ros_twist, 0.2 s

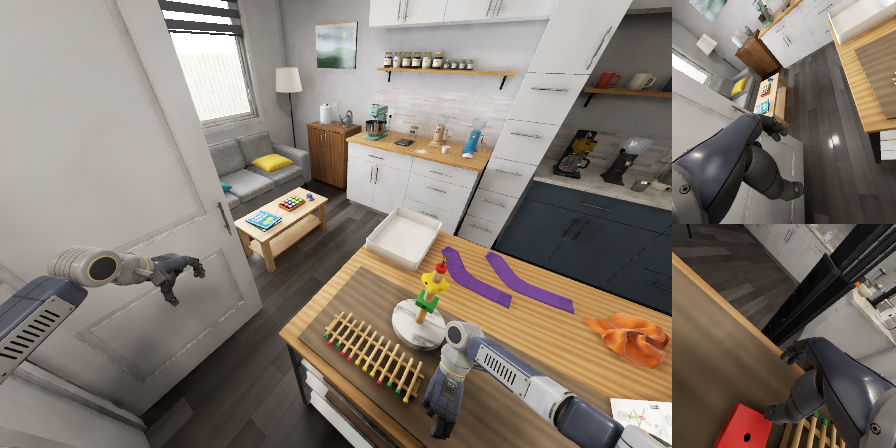R 292 -282 936, 0 0 -100, -87 48 0, 74, tips 15 2 125, 24 91 126, 7 91 125, -10 40 66, -21 39 59. L 496 400 1212, 2 3 -100, -98 20 -1, 74, tips 15 -2 124, 24 -91 125, 7 -91 126, -10 -40 66, -21 -39 60. Base. Head 0 37. Camera 120 0 1711, 79 0 -61, 0 -100 0

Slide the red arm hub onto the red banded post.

right_twist: {linear: {x: 0.045, y: -0.029, z: 0.029}, angular: {x: 0.00, y: 0.00, z: 0.00}}
right_gripper: {position: 0.074}
right_thumb: {thumb_x: 0.000, thumb_y: 0.000, thumb_z: 0.000}
right_index: {index_x: 0.000, index_y: 0.000, index_z: 0.000}
right_middle: {middle_x: 0.000, middle_y: 0.000, middle_z: 0.000}
right_ring: {ring_x: 0.000, ring_y: 0.000, ring_z: 0.000}
right_little: {little_x: 0.000, little_y: 0.000, little_z: 0.000}
left_twist: {linear: {x: 0.000, y: 0.000, z: 0.000}, angular: {x: 0.00, y: 0.00, z: 0.00}}
left_gripper: {position: 0.074}
left_thumb: {thumb_x: 0.000, thumb_y: 0.000, thumb_z: 0.000}
left_index: {index_x: 0.000, index_y: 0.000, index_z: 0.000}
left_middle: {middle_x: 0.000, middle_y: 0.000, middle_z: 0.000}
left_ring: {ring_x: 0.000, ring_y: 0.000, ring_z: 0.000}
left_little: {little_x: 0.000, little_y: 0.000, little_z: 0.000}
cmd_vel: {linear: {x: 0.000, y: 0.000}, angular: {z: 0.00}}
head: {pan: 0.00, tilt: 0.00}
